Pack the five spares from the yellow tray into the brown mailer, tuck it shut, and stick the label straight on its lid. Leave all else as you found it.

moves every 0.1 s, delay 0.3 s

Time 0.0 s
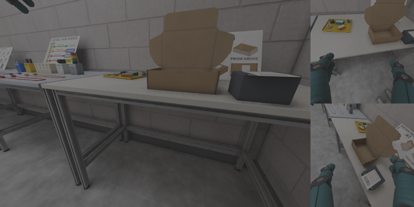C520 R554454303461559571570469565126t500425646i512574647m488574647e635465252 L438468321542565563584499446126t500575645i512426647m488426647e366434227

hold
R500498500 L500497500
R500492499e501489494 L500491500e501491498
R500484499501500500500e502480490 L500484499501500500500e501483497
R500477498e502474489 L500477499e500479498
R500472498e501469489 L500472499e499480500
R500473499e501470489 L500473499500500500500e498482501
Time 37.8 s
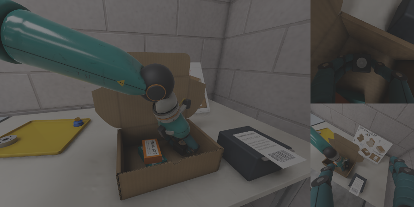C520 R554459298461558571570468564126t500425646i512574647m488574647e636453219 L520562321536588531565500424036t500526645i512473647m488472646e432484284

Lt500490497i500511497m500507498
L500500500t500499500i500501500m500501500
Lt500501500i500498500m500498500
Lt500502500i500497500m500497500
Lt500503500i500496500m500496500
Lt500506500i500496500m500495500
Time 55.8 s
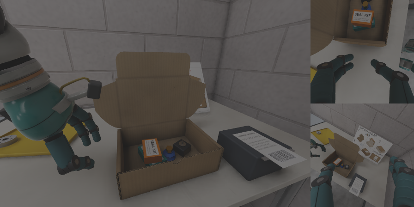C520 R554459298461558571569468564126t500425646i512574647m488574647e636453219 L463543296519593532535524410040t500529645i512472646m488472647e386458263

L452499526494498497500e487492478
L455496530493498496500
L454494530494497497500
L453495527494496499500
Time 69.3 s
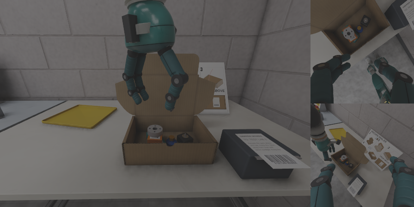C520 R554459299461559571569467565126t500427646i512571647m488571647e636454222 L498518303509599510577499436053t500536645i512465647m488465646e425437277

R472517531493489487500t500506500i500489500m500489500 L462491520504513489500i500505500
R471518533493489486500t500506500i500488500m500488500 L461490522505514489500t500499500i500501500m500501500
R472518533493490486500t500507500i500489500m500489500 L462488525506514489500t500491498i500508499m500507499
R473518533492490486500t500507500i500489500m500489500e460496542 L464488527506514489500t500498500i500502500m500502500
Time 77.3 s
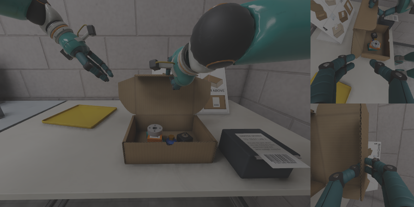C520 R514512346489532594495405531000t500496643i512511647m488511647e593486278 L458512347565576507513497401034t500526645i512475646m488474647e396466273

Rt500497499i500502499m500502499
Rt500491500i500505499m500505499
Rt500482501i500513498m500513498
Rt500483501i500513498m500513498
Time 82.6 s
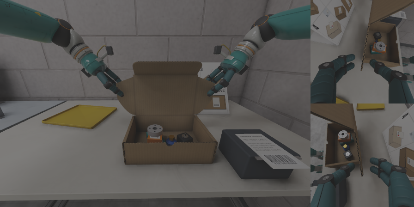C520 R549525351442581504510503599035t500474646i512526646m488526646e599481276 L469525350565576507513497401034t500526645i512475646m488474647e403474277

Rt500505500i500496500m500496500 Lt500495500m500505500
Rt500505500i500496500m500496500 Lt500496500i500504500m500505500
Rt500505500i500496500m500496500 Lt500496500i500504500m500505500
Rt500505500i500496500m500496500 Lt500496500m500505500
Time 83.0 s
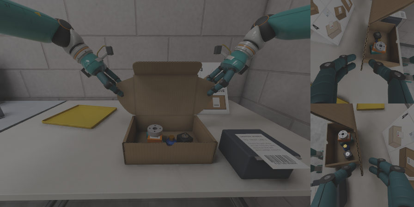C520 R549525351442581504511503599028t500478646i512523646m488523646e599481276 L469525350565576507513497401028t500523645i512478646m488478647e403474277

Rt500505500i500496500m500496500 Lt500496500i500504500m500505500
Rt500505500i500496500m500496500 Lt500496500i500504500m500505500
Rt500505500i500496500m500496500 Lt500496501m500505500
Rt500505500i500496500m500496500 Lt500496500i500504500m500506499
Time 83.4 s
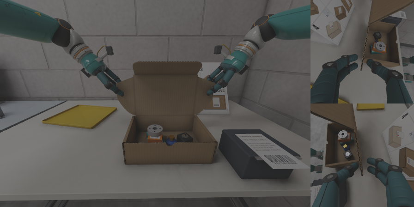C520 R549525351442581504511503599018t500483646i512519646m488519646e600481276 L469525350565576507513497401019t500518645i512482646m488483647e403474277

Rt500505500i500496500m500496500 Lt500495500i500504500m500506500
Rt500503500i500496500m500496500 Lt500494500i500504501m500505500
Rt500499500i500496500m500496500 Lt500495500i500504500m500505500
Ri500495500m500496500 Lt500495500i500505500m500502500
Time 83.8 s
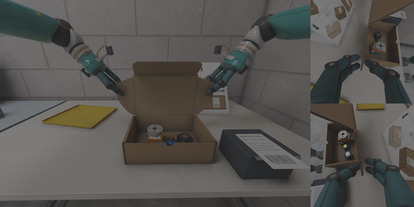C520 R549525351442581504511503599008t500489646i512514646m488514646e600481276 L469525350565576507513497401009t500514646i512486646m488489647e403474277

Ri500495500m500495500 Lt500500499i500505500m500501500
Ri500495500m500495500 Li500505500
Ri500495500m500495500 Lt500494498i500502499m500505498
Rt500505498i500498499m500497499 Lt500482492i500510495m500514494
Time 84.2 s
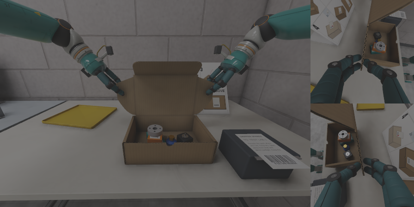C520 R549525351442581504511503599004t500489646i512510646m488510646e600481276 L469525350565576507513497401001t500509646i512491647m488491647e403474277

Rt500517492i500490495m500490495 Lt500472484i500518490m500522489
Rt500527484i500482489m500482489 Lt500470481i500521488m500525486
Rt500529481i500479487m500478487 Li500522487
Ri500479488 Lm500525486
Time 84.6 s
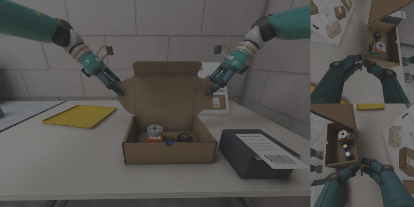C520 R549525351442581504511503599000t500489646i512506646m488507647e600481276 L469525350565576507513497401000t500508645i512494646m488492647e403474277

Rt500527483
Rm500478488 Li500521488
R501499500500502500500e504496498 L500500500500498500500
R500500498500505500500 L500500498500495500500
R500499495501508500500 L500500495501491500500
R500499493501512500500 L500499493501488500500
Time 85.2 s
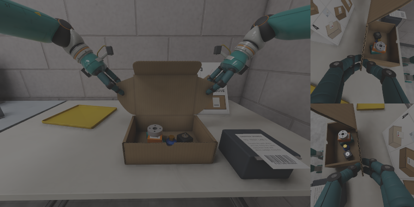C520 R549525351442581504511503599000t500492644i512505645m488506646e600481276 L469525350565576507514497401000t500507645i512494646m488492647e403474277

R499500491501516500500 L501499491501485500500
R499500490501518500500 L502500491501482500500
R498500489500518500500 L503500490501481500500
R497500490500518500500 L503499490500481500500e492474492
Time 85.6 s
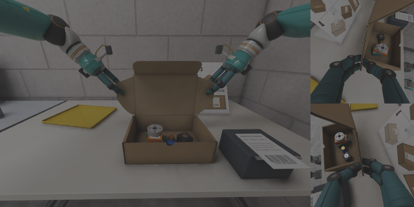C520 R548525349443581514525501597000t500492644i512505645m488506646e606480272 L469525348563576517528499404000t500507645i512494646m488492647e398471274

R496500491501519500500 L504499490500481500500m500527485e498470494
R495500491501519501500 L505500491501481500500e504468497
R495500491501519501500 L506500491501482499500e509468499
R494500492501518501500 L506500491500482499500e509478501
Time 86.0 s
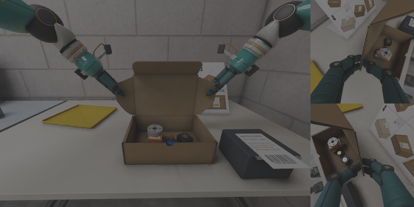C520 R548525346450581529550500587000t500492644i512504645m488507646e615478265 L470525345555576535553500415000t500506645i512494646m488492647e392463269

R494500492501517501500m500477487 L507500492500482500500e505494501
R493500493500518501500 L508500493500482500500
R493500493501519500500 L508501494501481499500
R492502491503519500500 L509502492504481499500
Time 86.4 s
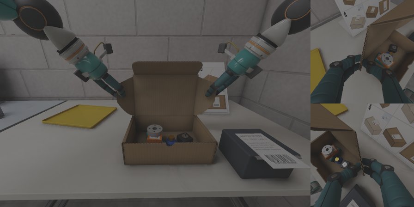C520 R546525342459580543571499570000t500492644i512504645m488507646e619474261 L471525341544575549573501432000t500506645i512494646m488492647e394450268

R492503490505518501500 L509503491506482499500
R492504490506518502500e497507504 L509503492506482499500
R491504491506518502500 L510503493506482498500t500473483
R491504492506518502500 L510504493507481498500e519515515
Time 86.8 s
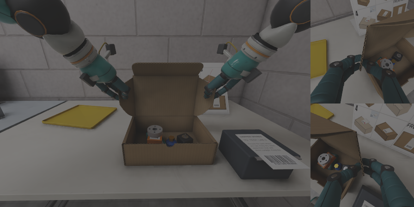C520 R544526339472579555588497548000t500492644i512505645m488507646e619474260 L474526338530573562589503454000t500506645i512494646m488492647e395454270

R491504493506518502500 L510504494507481498500e524512516
R491504493506517503500e486529510 L510504494506482497500e527510516
R490505494506517503500e483539509 L509504495506482497500e528513515
R491505495506518504500e479543508 L509504495507482497500e530516514
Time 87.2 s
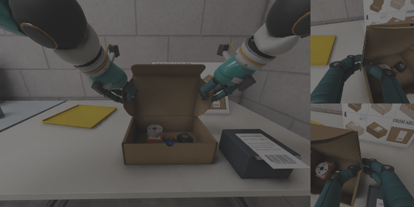C520 R541527335486572568597497523000t500492644i512505645m488506646e617477263 L477527334514566574598503479000t500506645i512494646m488492647e400461275

R490505495507517504500e475546505 L509505496507482497500
R491506494508515504500e474553499 L508507495508484496500
R493508493510513503500e476555491 L507508494510487497500
R497512490514508502500e486551481 L503513491514492499500e525517506
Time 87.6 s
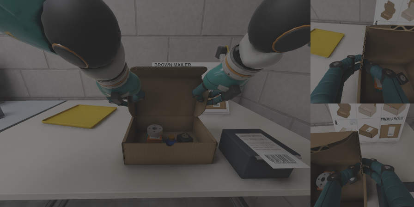C520 R538528333501566575600501498000t500492644i512505646m488506645e610491266 L480528332497559581600499505000t500506645i512494646m488492647e412465281

R499515489517503501500e495546472 L501516489517497500500e528509506
R500517489518500500500e499544466 L501518488518499500500e538499507
R499516491518500500500e498541463 L500517491518500500500e549492506
R499514493515500500500e496535465 L499514494515500501500e547495503
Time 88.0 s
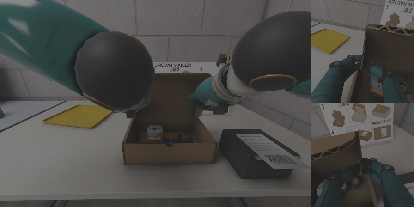C520 R536532329510552585598508484000t500492644i512505646m488506645e602512263 L482532328486544589598493519000t500507645i512494646m488492646e423472284

R499512494512500500500e496527470 L499512496512499501500e537502500
R500509496508500500500e497519478 L500508498508499500500e525505499
R499505498504500499500e497512486 L500505500505499500500e515504499
R500503499502500499500 Le508503500
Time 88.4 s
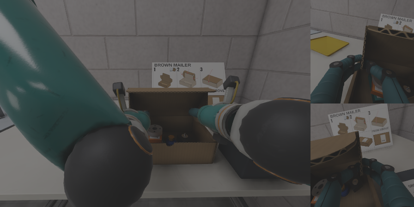C520 R536537326510531595598512486000t500492644i512505646m488506645e600529249 L482537325487523597598489516000t500507645i512494646m488492646e440470286

Rt500526484i500478487
hold
hold
Rt500518491i500485493m500485493
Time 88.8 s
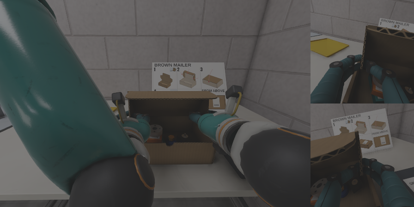C520 R536538325510524596598512487000t500492644i512505646m488506645e599535242 L482539324487517598598487516000t500507645i512494646m488492647e447471286

Rt500504498i500496498m500496498
Rt500499500i500501500m500501500
R499501501t500498500i500502500m500502500
Rt500497500i500503500m500503500
Rt500495500i500507500m500505500
Rt500485500i500517500m500516500
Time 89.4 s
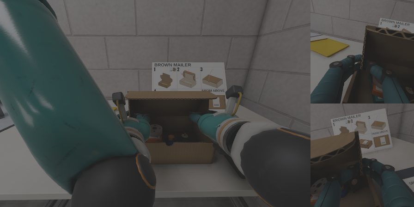C520 R536538325510524596598512487000t500490645i512506646m488507646e599535242 L482539324486517598598488516000t500507645i512494646m488492646e447471286

Rt500478500i500528499m500527499
Ri500521500m500528498
Rt500489500i500512500m500517499
Rm500503501
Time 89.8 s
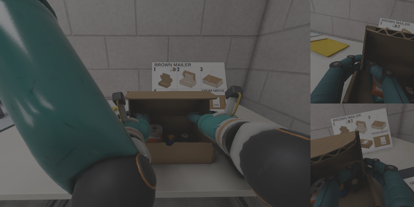C520 R536539325510525596598512487012t500484645i512513646m488514646e599535242 L482539324486517598598488516000t500507645i512494646m488492646e447471286

Rm500496502
Rm500495501
hold
R500499497m500498500
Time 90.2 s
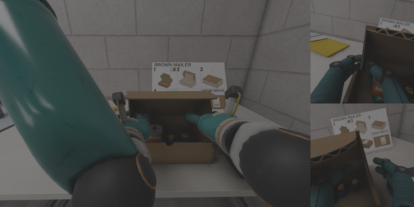C520 R536539325510525596598512487052t500466645i512533646m488538645e599535242 L482539324486517598598488516000t500507645i512494646m488492647e447471286

R499497487e498508488
R498494478e494516477
R497493472e490521470
R499493472500499500500e492520467
